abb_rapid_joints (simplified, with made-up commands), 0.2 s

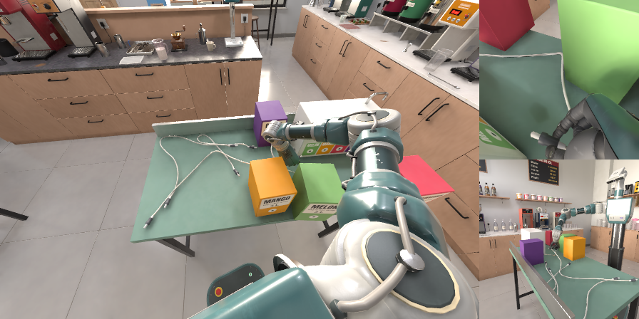R joints 76 57 -110 79 -108 90 48, 456 -478 63, 26 -59 -76, -94 1 -33, 2, tips 17 35 124, 16 60 125, 7 45 62, -10 43 56, -22 42 51. Torso joints 833. Base. Camera 123 -35 686, 56 -24 -80, -40 -92 0
MoveAbsJ [75.6,57.2,-110.3,79.5,-108.4,89.6,47.7], v10, fine, tool0;
g_MoveTo 2.2;
Set_thumb [17.2,35.3,124.1];
Set_index [16.4,59.9,125.1];
Set_middle [6.6,45.1,62.0];
Set_ring [-9.9,43.5,55.6];
Set_little [-22.0,42.3,50.6];
Set_torso [832.8];
Set_base [0.0,0.0,0.0];

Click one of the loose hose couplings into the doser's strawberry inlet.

MoveAbsJ [79.0,66.4,-115.4,86.5,-115.6,82.6,38.2], v300, fine, tool0;
g_MoveTo 0.0;
Set_thumb [18.6,48.3,119.9];
Set_index [17.9,48.3,121.2];
Set_middle [6.6,45.6,61.8];
Set_ring [-10.0,43.7,55.5];
Set_little [-21.7,42.3,50.6];
Set_torso [831.1];
Set_base [0.0,0.1,0.0];
